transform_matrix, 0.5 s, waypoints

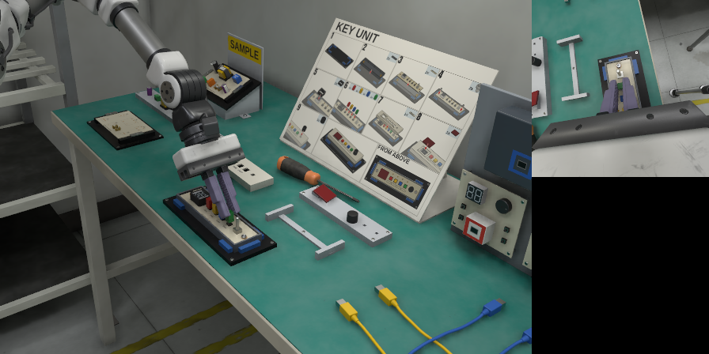R 566 -212 52, 0 -63 -78, -100 0 0, 10. Base. Camera 101 -936 602, 52 70 -49, 81 -59 2
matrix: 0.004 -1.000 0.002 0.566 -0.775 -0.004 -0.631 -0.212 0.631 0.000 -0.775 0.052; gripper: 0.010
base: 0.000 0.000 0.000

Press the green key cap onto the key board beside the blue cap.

matrix: 0.004 -1.000 0.002 0.564 -0.776 -0.005 -0.630 -0.212 0.630 0.001 -0.776 0.050; gripper: 0.000
